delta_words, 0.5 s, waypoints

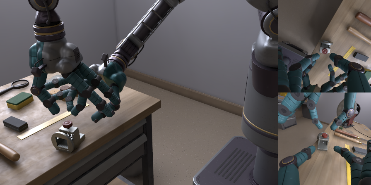R -223 545 903, -44 34 -83, -90 -20 39, 75, tips 0 -53 232, 37 163 208, 0 50 235, -37 163 208. L -262 476 811, 0 100 -1, -98 1 19, 40, tips 0 35 232, 37 -162 208, 0 -33 235, -37 -162 208. Camera 1423, -2 47 88, 100 5 0

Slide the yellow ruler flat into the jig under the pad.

R away 1 ccw 1t500501500i500502499m500500500r500501499 L up 8 away 1 cw 8 close 1t500499500i500499499m500500500r500498498
